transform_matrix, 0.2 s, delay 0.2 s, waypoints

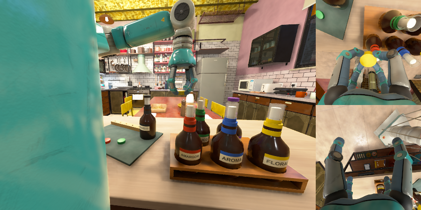R 306 -297 304, 0 0 -100, 0 100 0, 126, tips 0 -73 123, 72 0 123, 0 72 123, -72 0 123. L 374 346 269, 0 -1 -100, 98 21 0, 30, tips 0 21 121, 22 0 122, 0 -22 122, -22 0 121. Base. Head 59 12. Camera 125 80 295, 51 84 -20, 86 -52 0
right matrix: -1.000 0.002 0.001 0.306 0.002 1.000 0.002 -0.297 -0.001 0.002 -1.000 0.304; gripper: 0.126; thumb: 0.000 -0.073 0.123; index: 0.072 0.000 0.123; middle: 0.000 0.072 0.123; ring: -0.072 0.000 0.123
left matrix: -0.209 0.978 -0.002 0.374 0.978 0.209 -0.005 0.346 -0.005 -0.003 -1.000 0.269; gripper: 0.030; thumb: 0.000 0.021 0.121; index: 0.022 0.000 0.122; middle: 0.000 -0.022 0.122; ring: -0.022 0.000 0.121
base: 0.000 0.000 0.000
head: 1.028 0.202

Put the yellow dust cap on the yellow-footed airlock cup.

right matrix: -1.000 0.000 -0.001 0.306 0.000 1.000 0.001 -0.297 0.001 0.001 -1.000 0.304
left matrix: -0.211 0.977 0.000 0.442 0.977 0.211 0.001 0.274 0.001 0.000 -1.000 0.282; gripper: 0.015; thumb: 0.000 -0.007 0.102; index: -0.019 0.000 0.088; middle: 0.000 0.019 0.088; ring: 0.018 0.000 0.090
